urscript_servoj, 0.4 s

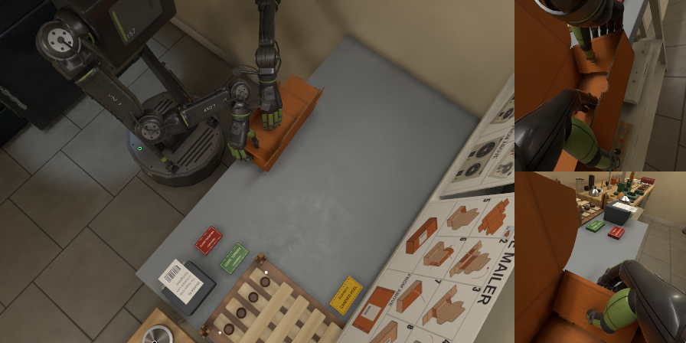R joints 47 1 -66 77 -1 -111 142, 542 -38 854, 46 8 -88, 15 -99 -1, 32, tips 17 20 124, 21 67 125, 4 66 126, -13 65 121, -28 63 110. L joints 52 44 -74 101 53 -50 15, 476 123 819, -3 3 -100, -73 68 4, 93, tips 16 5 124, 21 -103 125, 4 -104 125, -13 -103 122, -28 -102 103. Torso joints 449. Base. Camera 801 -403 1982, -17 27 -95, 80 60 3
servoj([0.8261, 0.0183, -1.1496, 1.3404, -0.0197, -1.9338, 2.4860]) # right
rq_move(171) # right
set_thumb([0.017, 0.020, 0.124]) # right
set_index([0.021, 0.067, 0.125]) # right
set_middle([0.004, 0.066, 0.126]) # right
set_ring([-0.013, 0.065, 0.121]) # right
set_little([-0.028, 0.063, 0.110]) # right
servoj([0.8997, 0.7641, -1.2903, 1.7559, 0.9191, -0.8705, 0.2641]) # left
rq_move(8) # left
set_thumb([0.016, 0.005, 0.124]) # left
set_index([0.021, -0.103, 0.125]) # left
set_middle([0.004, -0.104, 0.125]) # left
set_ring([-0.013, -0.103, 0.122]) # left
set_little([-0.028, -0.102, 0.103]) # left
set_torso([0.449])
set_base([0.000, 0.000, 0.0000])

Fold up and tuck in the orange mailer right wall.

servoj([0.8198, 0.0556, -1.1724, 1.3624, -0.0048, -1.9357, 2.5004]) # right
rq_move(250) # right
set_thumb([0.016, 0.035, 0.121]) # right
set_index([0.021, 0.059, 0.123]) # right
set_middle([0.004, 0.062, 0.124]) # right
set_ring([-0.013, 0.064, 0.121]) # right
servoj([0.9042, 0.7422, -1.3114, 1.7158, 0.9501, -0.9049, 0.2440]) # left
rq_move(16) # left
set_thumb([0.015, 0.005, 0.124]) # left
set_middle([0.005, -0.097, 0.128]) # left
set_ring([-0.013, -0.104, 0.122]) # left
